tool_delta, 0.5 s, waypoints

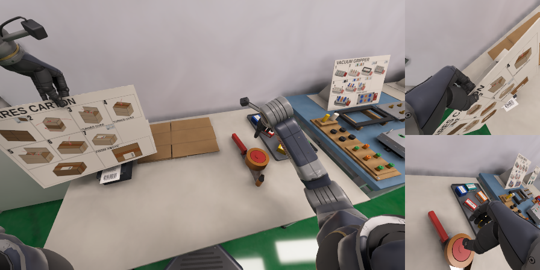R 250 454 443, -7 99 9, 62 -3 78, 44, tips 15 18 124, 21 76 126, 4 76 125, -12 77 122, -28 79 109. L -426 253 372, 4 96 -27, 16 -28 -95, 0, tips 16 -41 124, 20 -54 126, 5 -51 124, -13 -48 121, -28 -50 109. Base. Head -3 47. Camera 1406, 0 73 68, 100 0 0

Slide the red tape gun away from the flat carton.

R542510538495511538501t500500500i500500500m500499500r500500500l500500500 L500500499500500500501t499474488i499521489m499505497r501503499l500499500 B500500500
